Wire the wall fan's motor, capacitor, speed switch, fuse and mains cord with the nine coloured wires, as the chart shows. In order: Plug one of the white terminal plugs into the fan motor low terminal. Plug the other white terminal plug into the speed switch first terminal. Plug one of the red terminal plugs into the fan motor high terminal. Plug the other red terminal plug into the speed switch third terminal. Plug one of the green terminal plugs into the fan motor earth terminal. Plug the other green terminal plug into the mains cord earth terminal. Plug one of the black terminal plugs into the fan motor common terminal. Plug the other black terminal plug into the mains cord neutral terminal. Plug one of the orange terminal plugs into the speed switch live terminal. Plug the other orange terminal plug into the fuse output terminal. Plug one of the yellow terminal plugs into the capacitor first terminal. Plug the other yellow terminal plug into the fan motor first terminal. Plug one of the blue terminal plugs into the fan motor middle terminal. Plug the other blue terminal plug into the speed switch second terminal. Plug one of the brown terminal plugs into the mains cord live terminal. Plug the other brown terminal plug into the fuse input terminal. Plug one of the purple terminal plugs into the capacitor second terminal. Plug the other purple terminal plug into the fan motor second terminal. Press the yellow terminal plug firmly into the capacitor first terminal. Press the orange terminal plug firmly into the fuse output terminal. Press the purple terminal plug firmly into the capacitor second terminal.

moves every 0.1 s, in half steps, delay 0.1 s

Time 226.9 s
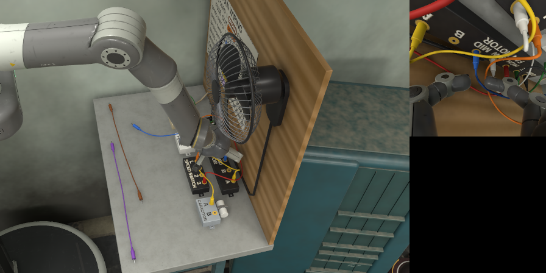C547 R528778503540578549422501562019t500478658i530632650m500520660r470624657e459637449

R443450527500494500500i500493507
R426456535500488500500
R414470540502478498500
R405484547502466496500
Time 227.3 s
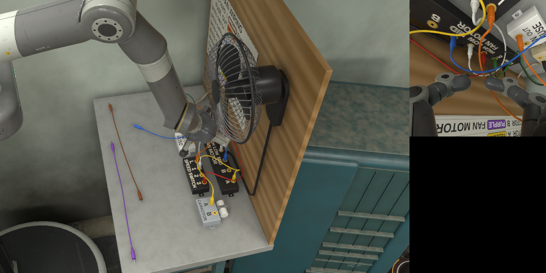C547 R513768511536577553416501555019t500478658i530625656m500520660r470624658e454624454

R395500550501456494500r500501499
R390508556501448494500r500503497
R384512559498442496500
R380512561494440497500r500519484
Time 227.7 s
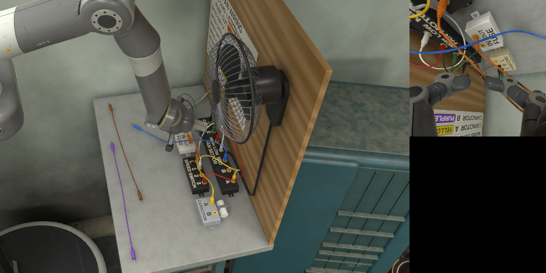C547 R492770521520577561403509521018t500478658i530625657m500519659r470600675e454623456

R375508565492440499500r500530476
R369508568490440503500m500503502r500541468
R369512570487440507500m500506504r500549462
R415524546480446500500m500503502r500520482
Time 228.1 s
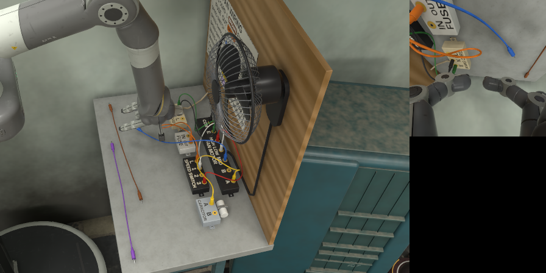C547 R467773534495582557404511476019t500478658i530625657m500520660r470624657e453623468

R453542530480450502500t500500499m500501500r500504496
R470550517479452506500m500500499r500498502
R477552514477452506500r500498502
R483552514475454506500
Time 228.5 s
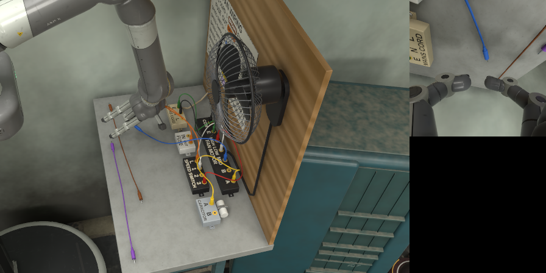C547 R458783538475589538419503441019t500478658i530625657m500520660r470625657e448628495

R493542511479462506500r500500499
R497528508482470504500
R498512502490482501500
R498504502496494500500r500503497
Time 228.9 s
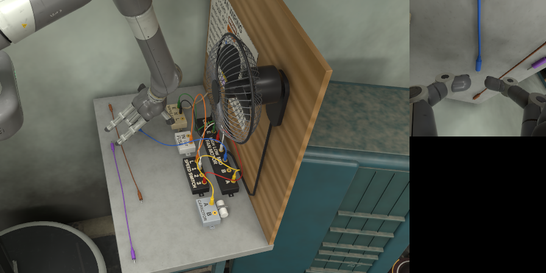C547 R456790539465592520435492424019t500478658i530625657m500520660r470621660e443636511

R500500500r500503497
R500500500500500500500r500503497
hold
R500500500r500503497
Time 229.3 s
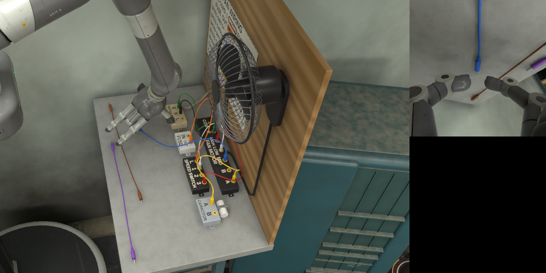C547 R456790539465592519435491424019t500478658i530625657m500520660r470619662e442636511

Rr500503497
Rr500503497
Rr500503497
Rr500503497
R500512496r500504496
R503526492500502500500
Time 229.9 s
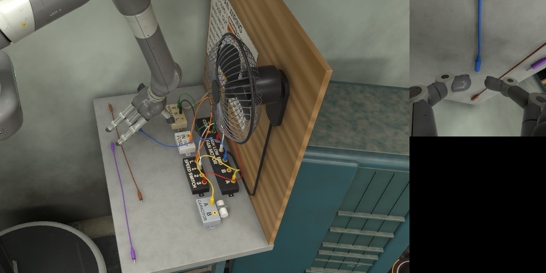C547 R456790539465592519435492424019t500478658i530625657m500520660r470616665e443637511

R503538492500504500500r500506495
R503542492500504500500
R501534494500504500500
R500520498r500505496
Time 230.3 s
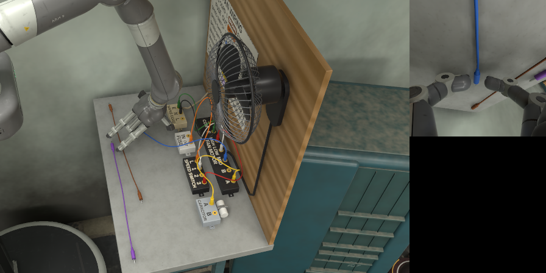C547 R457799537465592520434491426019t500478658i530625657m500520660r470618663e445644511

Rr500505496
R498508498t500499502r500505496
Rr500504496
R498506496t500498503r500503497
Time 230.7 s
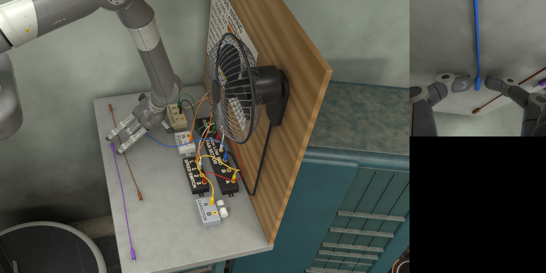C547 R457800538466592521433492426018t500479656i530625657m500520660r470622659e446645510

Rt500500503m500497500
Rt500503502m500495500
hold
Rt500503501m500495500
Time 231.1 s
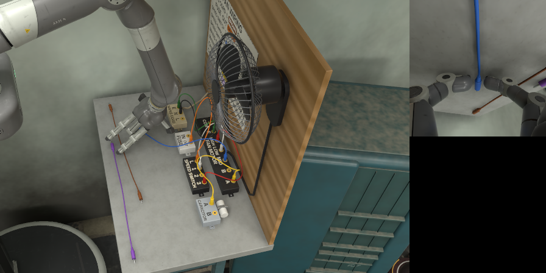C547 R457800538466592521433492426014t500480657i530625657m500517660r470624657e446645510

Rt500502501m500495500
Rt500502501m500495500
Rt500502501m500495500
Rt500503501m500495500
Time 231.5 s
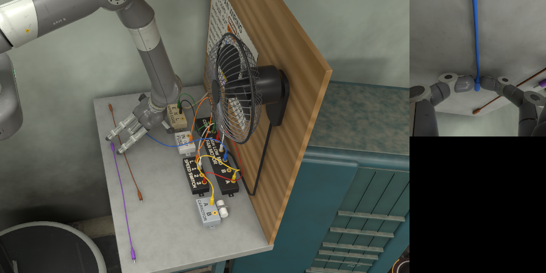C547 R457800538466592521433492426005t500483656i530625657m500512660r470625657e446645510

Rt500500502m500499500
Rt500502499i500497502m500493495r500498502
Rt500508496i500493506m500485490r500493506
Rt500512493i500493506m500478484
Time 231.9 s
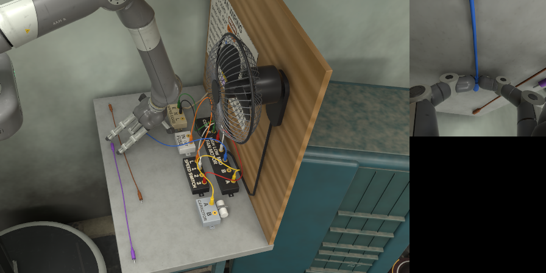C547 R457800538466592521433492426004t500483656i530623658m500510660r470624658e446645510

Ri500492506m500478485r500492506
R496500498t500513493i500492506m500477484r500492506
R496492498i500492506r500492506
R498482500i500492506r500492505
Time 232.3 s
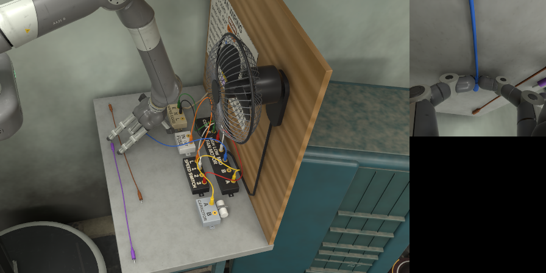C547 R457799537466592520433491426003t500484657i530618663m500510660r470614666e445644511

R500472500i500492505r500492505
R500474500t500511494i500492505m500481488r500492505
R500480500t500508496i500492505m500487492r500492505
R500490500t500506497i500492505m500489494r500492504
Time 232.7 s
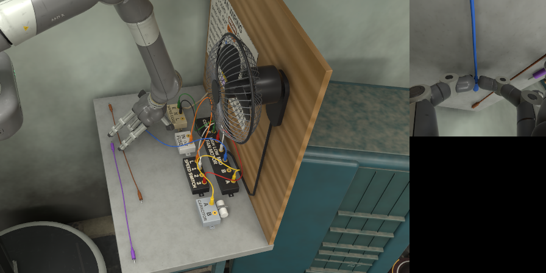C547 R457794537466592520433492426003t500483657i530608669m500510660r470604672e444639510

Ri500492505
Ri500492504r500496502
R500500500r500496501
R500498500500502498500
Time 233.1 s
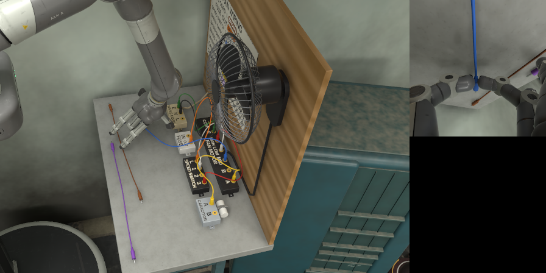C547 R457793537466592520433491426003t500483657i530598675m500510660r470597676e444639510

R500490498499502486500i500497501
R503480494499500472500
R505468490499502464500t500508495i500499500m500487492r500501500
R509458487498504462500t500510495m500485491
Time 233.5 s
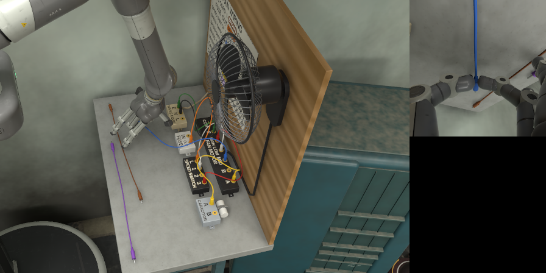C547 R458791537479596520432501427003t500483657i530594676m500510660r470594676e441629508

R512450483495504463500t500509495m500486491
R512446481495504463500m500485491r500499500
R516448479493506463500t500511494m500483489e509452429
R523450474491508463500t500512492m500481487
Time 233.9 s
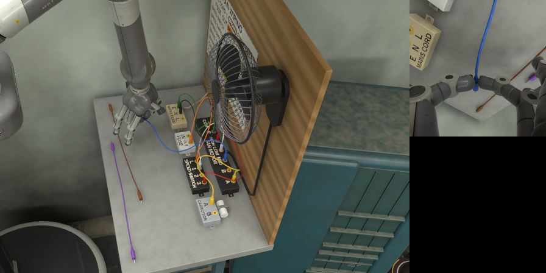C547 R461780533508598518432519429003t500483658i530594676m500510661r470594676e441616495

R531456469489510463500t500513491m500479485r500501500
R542462460486514460500t500514491m500478485
R560472443482516460500
R575484431476518460500
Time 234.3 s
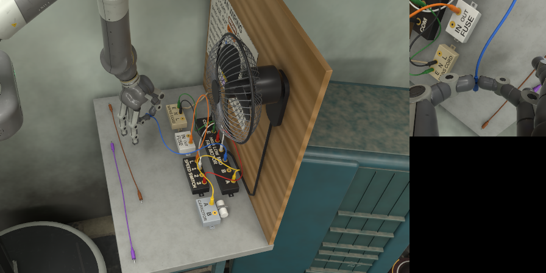C547 R469770524537593507433532432003t500484658i530594676m500510661r470595676e440611492

R588490420469520465500
R592492416462520472500
R595492415460516482500e495534548
R597494415457514490500e507542535
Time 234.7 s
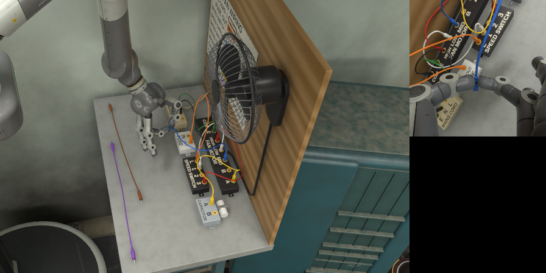C547 R489767506556580480432531434003t500484658i530594676m500510661r470595676e438616502

R592498418456512496500e516550526
R585504428456510500500e525560516
R568522442459506504500
R548542458467504505500
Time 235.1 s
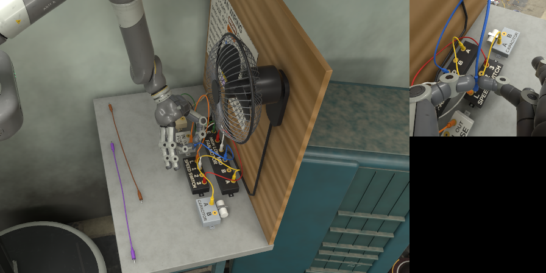C547 R508767488555568452427511432003t500484658i530594676m500510661r470595676e443628505

R528554477480502502500
R513558491492500501500
R506548497
R504532498
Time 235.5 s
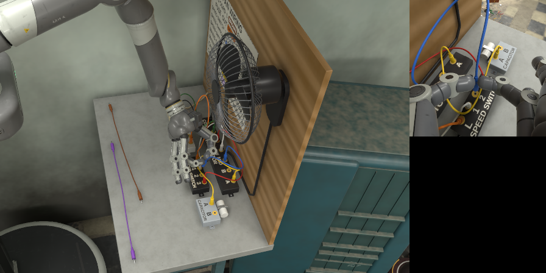C547 R513778483552563442426500433003t500484658i530594676m500510661r470595676e447643507

R502516500t500513491m500479486r500499500
Rt500510494i500498501m500485491r500497501
Rt500507496i500497502m500490495
Ri500498501m500490494r500499501
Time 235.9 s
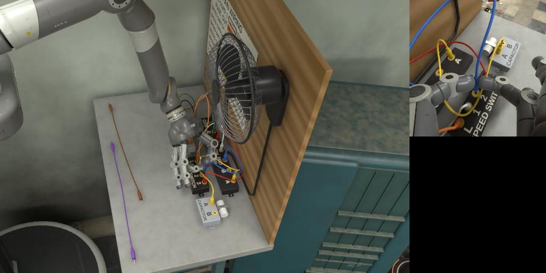C547 R513781483552563443426500432003t500484658i530594676m500510661r470593677e447645508

Ri500501500r500501500
hold
hold
R500506498
R500514496
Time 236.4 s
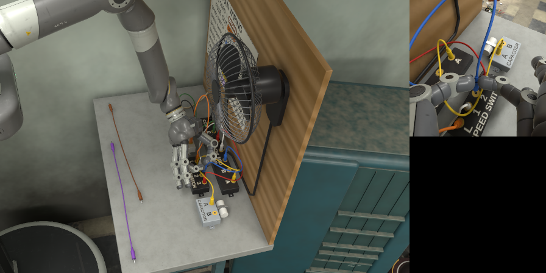C547 R513781483553563443426500432003t500484658i530594677m500510661r470593677e447645508

R500516498
R500514500
R500510500
R500506502
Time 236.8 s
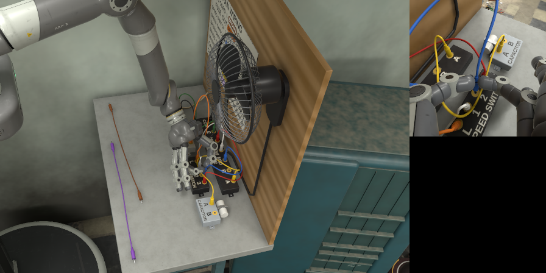C547 R513785483552563443426500432003t500484658i530594677m500510661r470593677e448648508

R495504506506500505500t500507495m500488493r500501499
R493506507513500511500t500509494m500486491
R491506509518500518500t500510494m500484490
R489506511522500520500t500511493m500482488
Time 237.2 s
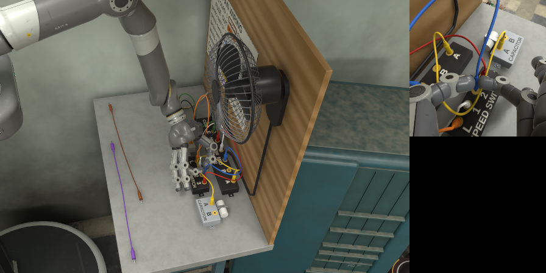C547 R513785484549569447426500432003t500484657i530594677m500510661r470594676e450644503

R491508507522500522500t500513492m500480487
R498510504522500520500t500514491m500478485
R502512500517500514500m500476483
R500514500t500515492
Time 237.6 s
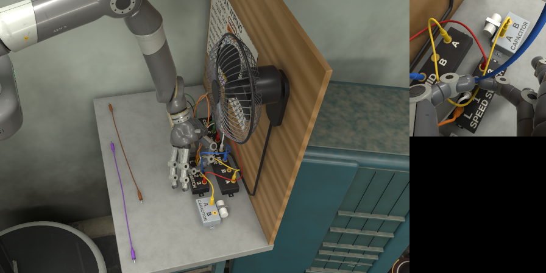C547 R511787485538582458426500433003t500484657i530594677m500510661r470594676e453638492

R498516502
R498518502
R500520500
R502514498
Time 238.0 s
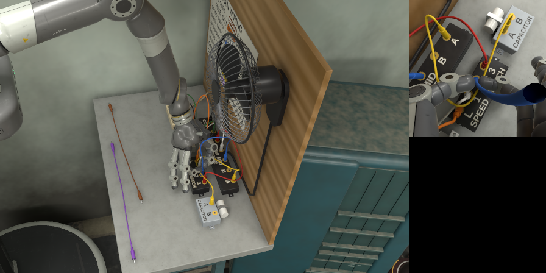C547 R511788485537584460426500432003t500484658i530594677m500510660r470594676e454639491

R500514498
hold
hold
R500508500
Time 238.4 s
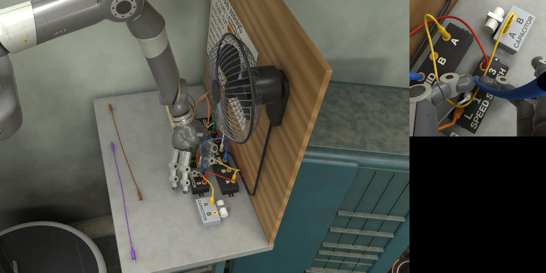C547 R511788485537584460426501432003t500484658i530594677m500510660r470594676e454639491

R500504500
R500500500e503500492
R500498500
hold
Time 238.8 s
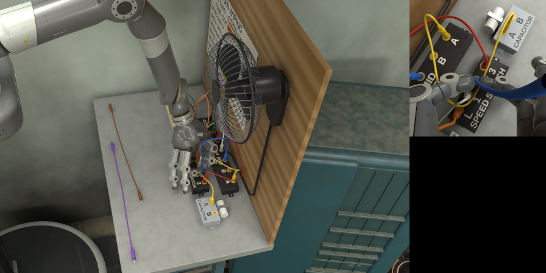C547 R511788485537584460426500432003t500484658i530594677m500510661r470594676e454639490

Rt500512493i500499500m500480487r500499501
Rt500509495i500497501m500485491r500497502
Rt500507496i500498500m500487493r500498501
Ri500501500r500499500
Rt500504497i500509496m500492495r500509496
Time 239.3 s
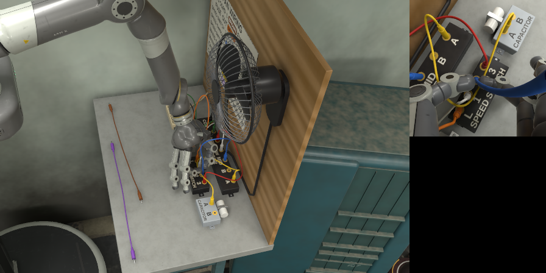C547 R511788485537584460426500432003t500484658i530592677m500510661r470592677e454639490

Rt500498499i500520489m500502498r500521489
Rt500494500i500523486m500509499r500520489
R500498500t500493500i500520487m500511499r500519488
Rt500495500i500513490r500515489
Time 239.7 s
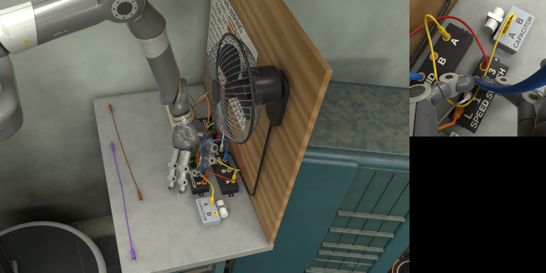C547 R511788485537584460426500432010t500481658i530613666m500514660r470612667e454639490

Ri500509493m500504501r500511491
hold
hold
Rm500499500
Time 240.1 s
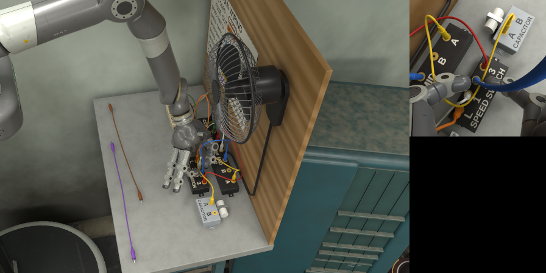C547 R511788485537584460426500432020t500477658i530625657m500521661r470623659e454639490

R500500500498500500500
R498496502491500493500
R496492504483500484500
R493488507480500482500
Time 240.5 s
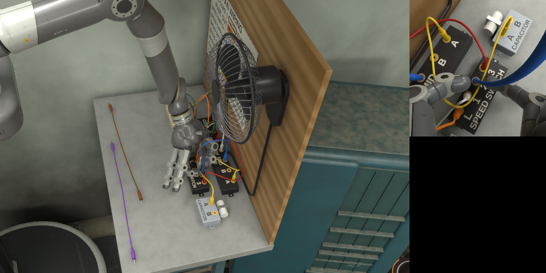C547 R511787485541579455426500432020t500477658i530625657m500520660r470623659e452640496

R491482509480500482500
R491478509483500484500
R491474511487500489500
R489472513493500493500
